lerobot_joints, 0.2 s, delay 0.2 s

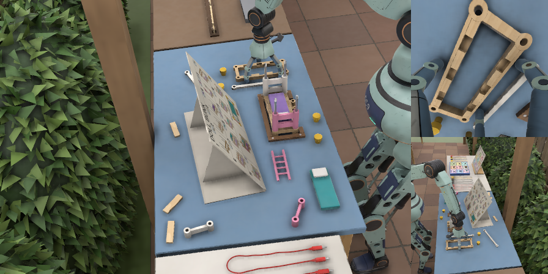R joints 41 55 94 8 27 -138, 382 -356 15, 1 0 -100, 1 100 0, 132, tips 0 -75 147, 64 37 147, -64 37 147. Torso joints 308. Base. Camera 618 1087 1164, 1 -70 -71, -99 9 -10
{"j1.pos": 41.4, "j2.pos": 54.8, "j3.pos": 94.2, "j4.pos": 8.2, "j5.pos": 26.9, "j6.pos": -138.3, "grip.pos": 93, "thumb_x.pos": 0.0, "thumb_y.pos": -74.5, "thumb_z.pos": 146.7, "index_x.pos": 64.1, "index_y.pos": 37.1, "index_z.pos": 146.7, "middle_x.pos": -64.0, "middle_y.pos": 37.2, "middle_z.pos": 146.7, "t1.pos": 307.9, "forward.pos": 0.0, "left.pos": 0.0, "turn_left.pos": 0.0}

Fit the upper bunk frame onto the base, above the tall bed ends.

{"j1.pos": 41.4, "j2.pos": 54.8, "j3.pos": 94.3, "j4.pos": 8.3, "j5.pos": 26.8, "j6.pos": -138.3, "grip.pos": 75, "thumb_x.pos": 0.0, "thumb_y.pos": -61.5, "thumb_z.pos": 146.7, "index_x.pos": 52.4, "index_y.pos": 30.2, "index_z.pos": 146.8, "middle_x.pos": -52.4, "middle_y.pos": 30.3, "middle_z.pos": 146.8, "t1.pos": 307.9, "forward.pos": 0.0, "left.pos": 0.0, "turn_left.pos": 0.0}
